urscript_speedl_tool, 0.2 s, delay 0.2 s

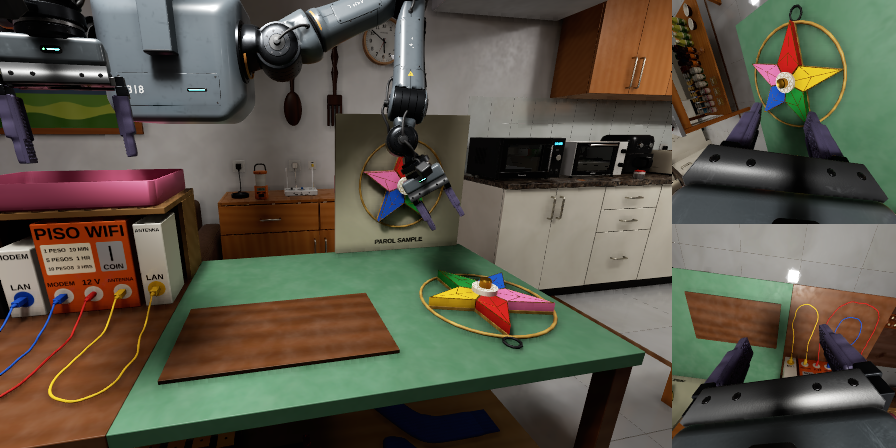R -317 18 407, 6 100 -2, -88 4 -48, 94. L 260 188 733, 52 84 -14, -81 54 21, 60. Base. Camera 396, 0 27 96, 100 0 0

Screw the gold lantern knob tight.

speedl(in_tool([0.000, 0.000, 0.000, 0.00, 0.00, 0.00]), a=5) # right
rq_move(0) # right
speedl(in_tool([-0.003, 0.003, -0.004, 0.06, 0.00, 0.00]), a=5) # left
rq_move(92) # left
set_base([0.000, 0.000, 0.00])
